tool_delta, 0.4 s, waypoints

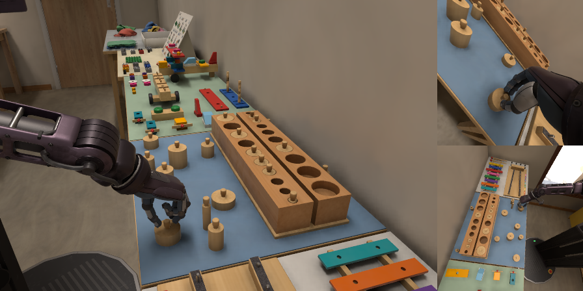R -97 377 455, 0 100 0, 86 0 51, 17, tips 12 23 104, 20 53 106, 5 54 106, -8 34 56, -18 33 50. Base. Camera 423, 0 45 89, 100 1 0

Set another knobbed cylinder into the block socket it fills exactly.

R500500509500500500483t500508501i500491500m500490500r500500500l500500500 B500500500
